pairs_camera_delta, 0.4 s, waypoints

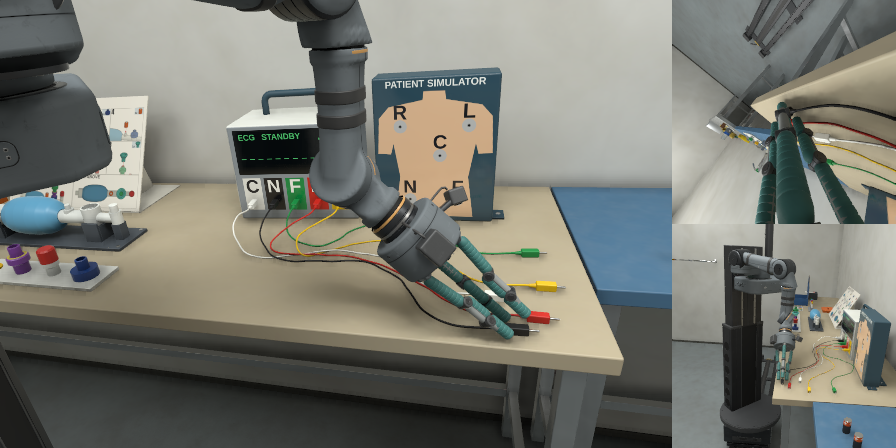R 237 128 631, 76 64 12, -61 63 48, 26. Base. Camera 432, -8 -90 -43

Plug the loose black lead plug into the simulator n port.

position x=+1 y=+5 z=+2 rotation rx=-0.1 ry=+0.0 rz=+0.3 grip=-26 | base forward=+0 left=+0 turn_left=+0.0
